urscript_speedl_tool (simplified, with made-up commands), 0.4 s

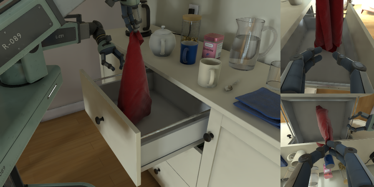R -22 192 826, 14 96 24, -54 -13 83, 0, tips 0 -4 146, 12 7 148, -12 11 146. L -114 411 980, 47 58 -66, -84 7 -53, 25, tips 0 22 145, 12 -21 147, -12 -21 147. Camera 1225, 0 50 87, 100 0 0

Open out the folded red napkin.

right: speedl(in_tool([-0.017, 0.000, -0.020, 0.02, -0.01, -0.41]), a=5)
right: rq_move(255)
right: set_thumb([0.000, 0.000, 0.000])
right: set_index([0.000, 0.000, 0.000])
right: set_middle([0.000, 0.000, 0.000])
left: speedl(in_tool([-0.012, 0.006, 0.034, -0.09, 0.02, 0.02]), a=5)
left: rq_move(203)
left: set_thumb([0.000, 0.000, 0.000])
left: set_index([0.000, 0.000, 0.000])
left: set_middle([0.000, 0.000, 0.000])
